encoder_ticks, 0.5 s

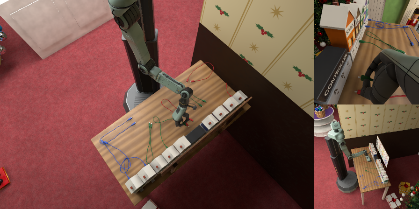R joints -58 7 83 -35 -81 128, 456 373 57, 28 42 -86, 57 -80 -20, 0, tips 21 41 129, 24 68 132, 8 54 76, -13 52 67. Torso joints 788. Base. Camera 897 271 1485, -38 -7 -92, -9 99 -4
1385,2132,2996,1654,1131,3500,0,21,41,129,24,68,132,8,54,76,-13,52,67,788,0,0,2048

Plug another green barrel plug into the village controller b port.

1399,2187,2871,1657,1187,3517,0,24,58,120,28,51,120,8,54,76,-13,52,67,788,0,0,2048
